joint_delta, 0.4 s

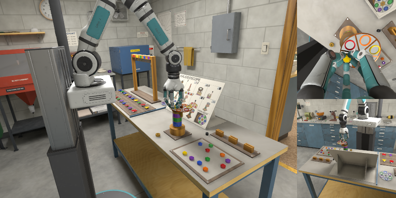R joints 8 22 126 0 32 81, 472 -59 188, -1 0 -100, 1 -100 0, 19, tips 0 -16 147, 17 -6 147, 11 15 148, -10 14 146, -16 -5 147. Torso joints 806. Base. Camera 121 -896 535, 23 92 -32, 96 -26 -6

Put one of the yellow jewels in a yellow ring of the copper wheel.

R501500502501496499505t500496499i504499499m502503499r498504499l496499499 B500500500
